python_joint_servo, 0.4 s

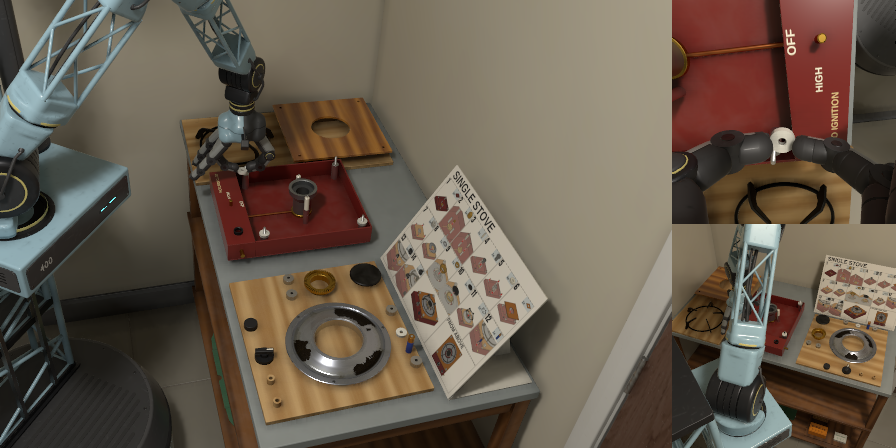R joints -39 33 29 120 -28 34 -120, 313 496 103, 0 0 -100, -88 -47 0, 16, tips 0 -22 158, 30 116 165, 0 17 160, -30 111 168. Torso joints 483. Base. Camera 999 -851 1247, -23 72 -65, 93 37 8
arm.servo_j([-0.681, 0.577, 0.508, 2.087, -0.489, 0.599, -2.100])
arm.gripper.move(0.016)
arm.move_thumb(0.000, -0.022, 0.158)
arm.move_index(0.030, 0.116, 0.165)
arm.move_middle(0.000, 0.017, 0.160)
arm.move_ring(-0.030, 0.111, 0.168)
torso.move(0.483)
base.move(0.000, 0.000, 0.000)

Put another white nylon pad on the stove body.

arm.servo_j([-0.719, 0.616, 0.528, 2.019, -0.501, 0.633, -2.113])
arm.gripper.move(0.001)
arm.move_thumb(0.000, -0.020, 0.157)
arm.move_index(0.030, 0.117, 0.164)
arm.move_middle(0.000, 0.013, 0.159)
